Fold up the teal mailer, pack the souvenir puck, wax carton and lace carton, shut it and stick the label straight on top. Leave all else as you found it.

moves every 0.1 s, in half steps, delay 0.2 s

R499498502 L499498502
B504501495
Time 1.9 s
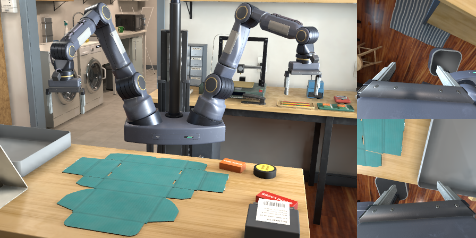C516 R397598615500600500400500496110e416510685 L627583644500600500400500496110e578507703

B516504482
B531508465
B544511451
B552512442
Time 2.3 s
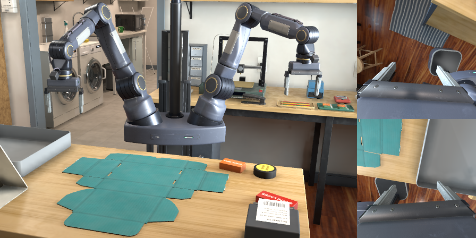C516 R395597616500600500400500499110e417510684 L625582636500600500400500499110e579507699

B556512437
B554512440
B546510449
B535508460
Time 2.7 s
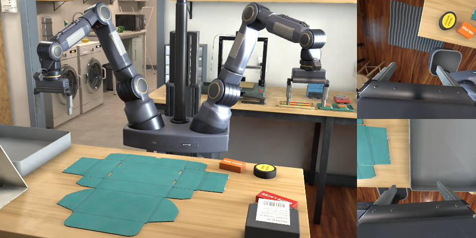C516 R385598612500600500401500516110e418510677 L616583592500600500401500516110e580507665

R500500504 B518504478
L501496509
hold
hold
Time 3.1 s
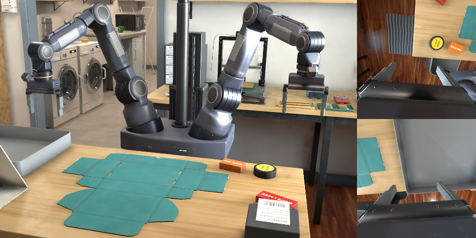C516 R379598611500600500403500526110e418510672 L606583569500600501403500526110e577507641

hold
hold
hold
hold
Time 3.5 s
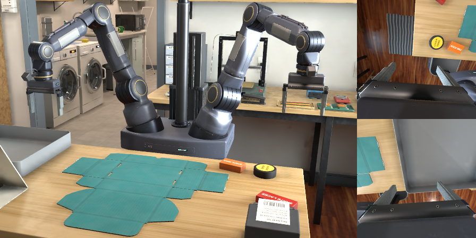C516 R379598611500600500403500526110e418510672 L606583570500600500403500526110e578507641

hold
R499490502e500492500 L501490503e500492500
R499476502e500478500 L499476502e500478500
R501462503e500464500 L499462502e500464500
R501450503e501458503 L501450503e500458500
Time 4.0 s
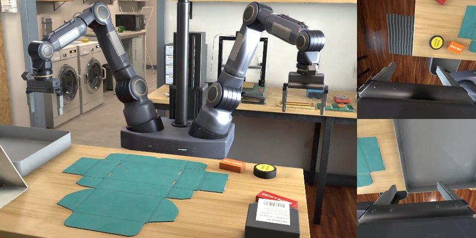C516 R379596611500600500403500526110e418509672 L606581570500600500403500526110e578507641

R501446503e501456503 L501446503e499456502
R499450502e502458501 L501450503e500458500
R500456500e500458500 L499456502e500458500
R500458500e500458500 L499458502e501458498
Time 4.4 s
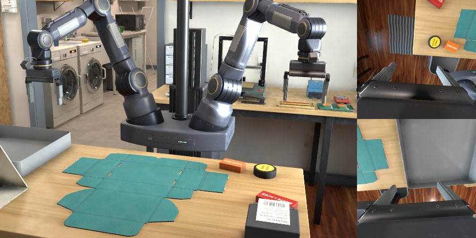C516 R379586611500600500403500526110e418501673 L606571570500600500403500526110e577499641

R501460503e500458500 L499460502e501458498
R501458503e500458500 L501460503e501458498
R499458502e500458500 L501460503e501458498
R499464502e499458497 L501466503e501458498
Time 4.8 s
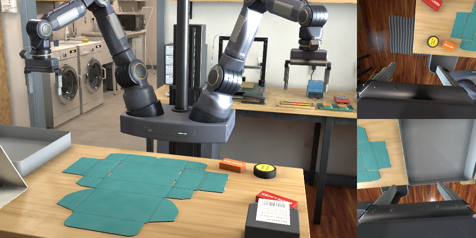C516 R379577611500600500403500526110e418492673 L606562570500600500403500526110e577490641

R499478502e497468497 L499478502e501466498
R501494503
R501500503
L501498503
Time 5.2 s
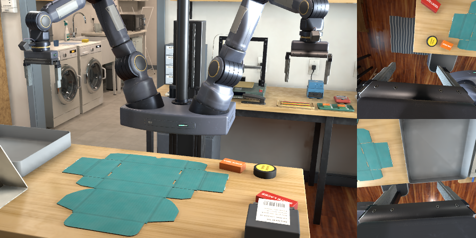C516 R379571611500600500403500526110e418484672 L606557570500600500403500526110e578481641

hold
hold
R512508487500500500497 L478512491500500500497
R525520471500500500493 L452528481500500500493
R537532457 L430544470
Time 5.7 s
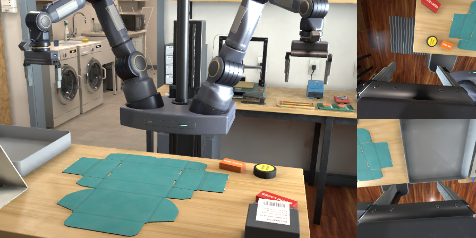C516 R379572611500600500403500526110e418483672 L606557570500600500403500526110e578481641

R545538447499500497496 L419550465499500502489
R548540444 L415552464
R549540442498500499495 L414552463499500502495
R547540441 L414552463
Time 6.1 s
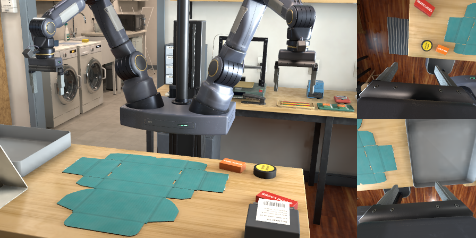C516 R386578603501600500403501526099e415485666 L593565564500600500403500526099e579482637

R549540442499500497496 L414552463501500503496
R549542442 L412554462
R547540441498498499495 L415552464499500502496
R549540442 L414552463
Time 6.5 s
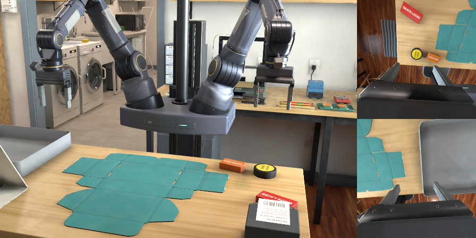C516 R396587590502600500403502526090e412489655 L575577556499600501403498525090e581485626

R548540444499500497496 L415552464499500502495
R547540443 L415552464
R547542443498500499496 L415552464499498502496
R547542443 L415552464
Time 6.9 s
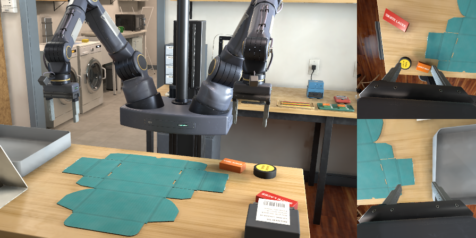C516 R406596577503600499403503525081e412494642 L556588547498600501403498525081e579490611

R547544443498500499496 L415554464499500502496
R548548446 L415558464
R545552447501500498496 L417562464499500502496
R542554450 L423564467
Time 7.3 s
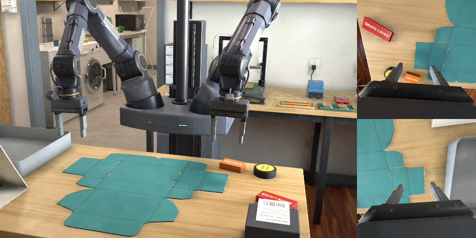C516 R416605565503600499403503525073e414500629 L538600539497600501403497525073e572498596

R541558452499498497497 L425568467499500504497
R538560455 L428572469
R536558459 L432574470
R528548468 L444562478
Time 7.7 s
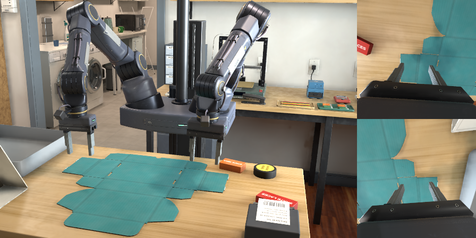C516 R425617553504600500403504525066e417510616 L522614532496600502403496525066e561509582

R520536478 L457548483
R511520489 L478526491
R503510497498500499497 L494512498499500502497
hold
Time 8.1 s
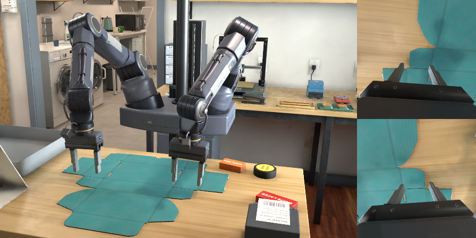C516 R431628546505600499403505524066e421520607 L509628526495600502403495525066e551520574

L501500503500500500500
hold
hold
hold
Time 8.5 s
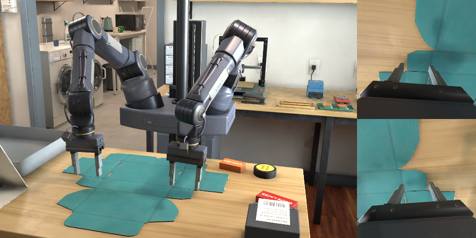C516 R431629545505600499403505524065e421521606 L508629526495600501403495525066e551522573

hold
hold
R501498503
R500496504 L500496504
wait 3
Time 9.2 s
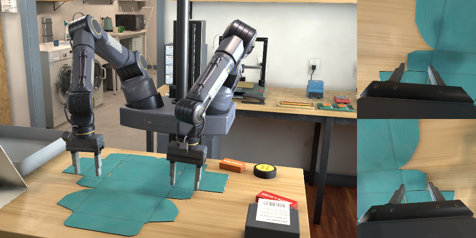C516 R431629546505600499403505524063e421520606 L508629526495600501403495525063e551522573

R498506499 L498508499
R497514497 L495516496
R499522497500502500500 L495520496
R500522500 L498520499
R502516501 L499518504
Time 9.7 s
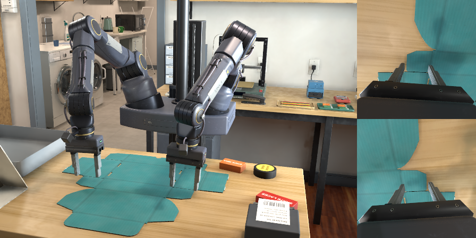C516 R431631545505600499403505524063e421522606 L508631526495600501403495525063e550523572

R504512501 L497512503
R508506501 L492506503
R512502498 L488502504
R513498499 L488496504
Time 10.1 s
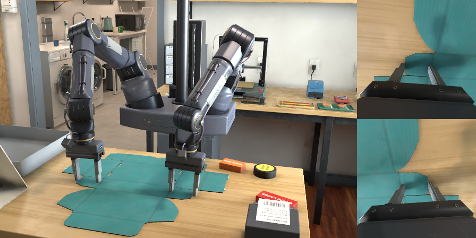C516 R431634545505600499403505525063e421524604 L507635525495600501403495525063e549525571

R511490500 L490488504
R511476500498498495500 L489476506500500504500
R513464499499498493500 L486466507501500507497
R519456497497500490497 L482456508502502512500
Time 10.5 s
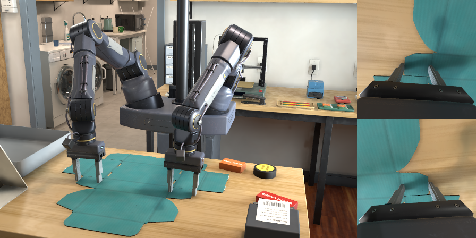C516 R432634545504600499403504525064e422524604 L507634525496600501403496524064e548525571

R526450495495500485492 L477450508504502517500
R535446495495500481500 L466446510505500519500
R549448492494498478490 L454448512506500522486
R556464490496498479500 L446462515506500522500e519502501
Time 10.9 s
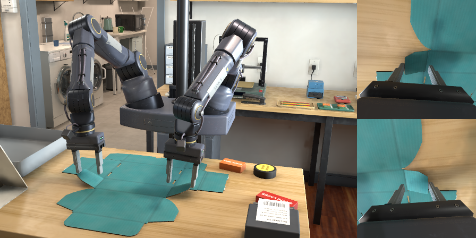C516 R433626544509600498404509525058e420519607 L506626526491600502404491525062e551521573

R565480488496498477490 L436480519505502524489e511512494
R565498488496500477500 L437498518506502522500e506520490
R558516489496500479490 L441514517506500522490
R549532492496500479500 L451532515504500521500
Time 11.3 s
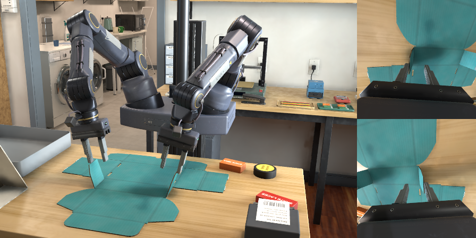C516 R443616542522597494406523524038e418517610 L496616528478597505406477524038e555519575

R542542493496500479494 L459540511505500519495
R537544493495500481500 L463540511505500519500
R527536496493500484500 L475534509504500517500
R520534499494500487500 L483536510503500514500
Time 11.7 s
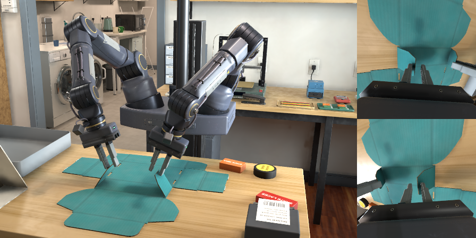C516 R453621539536593492410537523022e416523607 L485621531464593510410463523022e555525571

R513532501497500490500 L489532506503500510500
R508524501 L494524504
R504516500499500497500 L497514501499500502497
L499506502
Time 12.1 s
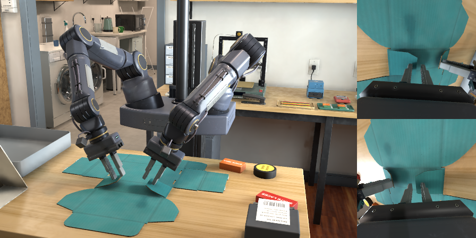C516 R457628538544589489414545522022e413530605 L481628532456589511414454522022e557533568

L499504502
hold
hold
hold
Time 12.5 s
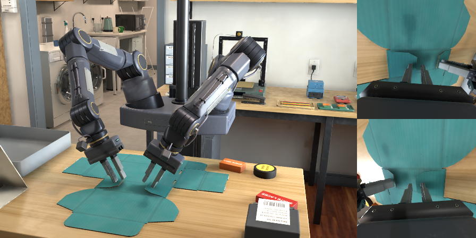C516 R458630538546588488415547522022e412532605 L481630532455588511414453522019e557534568

hold
R497478503502500505500 L502476501500500496504
R490450504502500512508 L508448501497500490510
R482426517502500516500e517438522 L521426506495500485500
R478426534505500519520e516432530 L537426519495500481515
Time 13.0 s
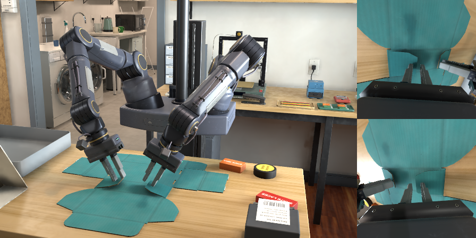C516 R458629538544589489414546522022e413531605 L481629532456589512414454522019e556533568

R469446561506500522500 L556446538494500478500
R462470584505500524529 L574470556495500476509
R450490592506500522500 L586490559496500479500
R440500586507500520506 L593500546496500479506
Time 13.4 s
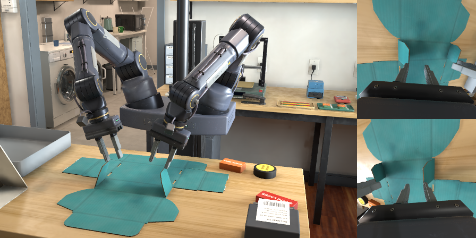C516 R452615547530595492408531524043e416515612 L491615537470595507408469524048e556517576

R427512574506500517500 L600512530497500481500e532472528
R419520562504500517504 L602520515496500483504e534486518
R410524557505500515500 L605526506497500486500
R411526550503498514504 L602526503497500486504
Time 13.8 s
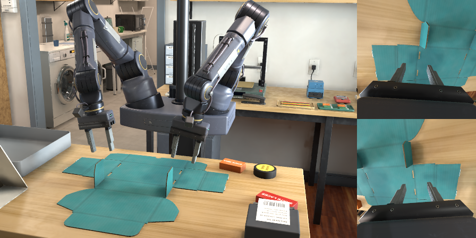C516 R441615562518598495405518525056e416505621 L508615545482598504405482524056e562507584

R417534544502500512500 L594532503496500488500
R430540541503500510500 L578540504497500490500
R458548528 L550548503499500493500
R481548514501500503500 L525550503
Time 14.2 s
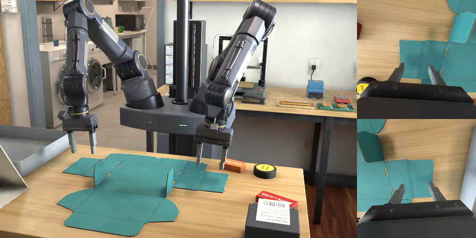C516 R420623574507600498403508525064e412504626 L531623546493600502403492524064e568506586

R495544507 L505544504
R501532503 L501532503
R504522501 L497522503
R504514500 L497514503
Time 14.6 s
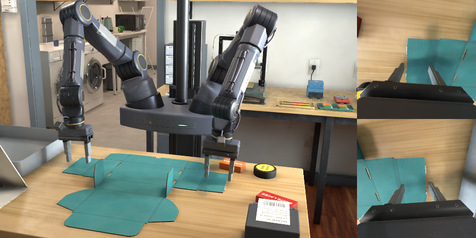C516 R416632577505600499403506525064e409509623 L536632546495600501403495525064e569510583

R509508499 L492506503
R512502498 L490502504
R513496499 L488496504
R511488500 L492488503
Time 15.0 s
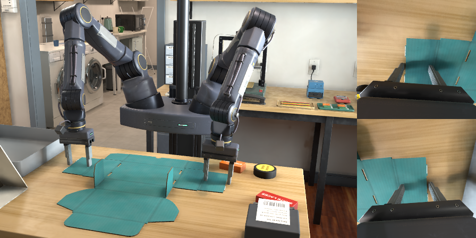C516 R417635577505600499403505525065e410510620 L535635546495600501403495524065e567512581

R506476500 L494474504500500504500
R509464499498500495500 L491464505501500507500
R516454498497500490500 L485454505501500507500
R523446496498500488500 L477446508503500510500
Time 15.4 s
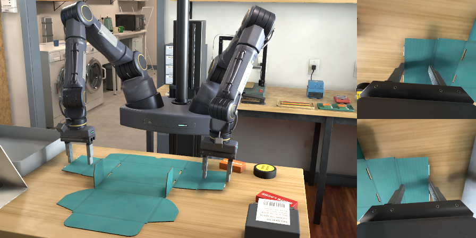C516 R418632576505600499403505525065e411509621 L534632547495600501403495524065e567511582

R535444493496498488500 L465444512503502514500
R547446491495498485500 L456446512504502517500
R554456489495500485500 L449456514503500514500
R552470489496500488500 L449468514502500512500
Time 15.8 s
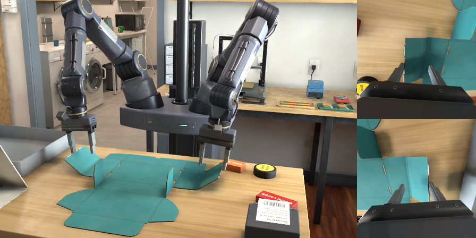C516 R422621575511599497404512524065e410504627 L530621548488599503404488525065e570506587

R540482492 L461482512
R523494496 L480494507502500505500
R495506502501500498500 L506506500501500503500e513512494
R472518510502500501500 L530518495501500498500
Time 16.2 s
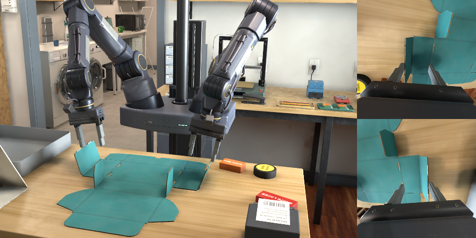C516 R430615573517598495405518524064e411501630 L522615550483598504405483524065e570503589

R461526523500500504500 L545526501498500495500
R465528538501500507500e484506507 L548530515499500493500
R488520562501500507500e496490516 L540520551499500493500
R513510579501500507500e515474521 L525508577497500492500
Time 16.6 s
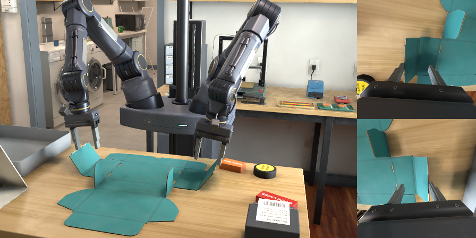C516 R424619576514599496404515524064e410502630 L529619549486599503404485524064e572504589

R542504584501500507500e532468517 L504502592497500492500
R562504577501500507500 L483506597499500493500
R577512550501500507500 L457514580499500493500
R581524529502500505500 L441524565
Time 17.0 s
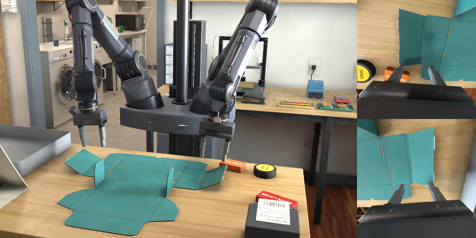C516 R429622592509600497404509525064e412498634 L532622565491600502403491525064e571499594

R563536515503500503500 L449536542500500496500
R536540506501500503500 L469540522
R516532502 L487530510
R506516500 L497514503
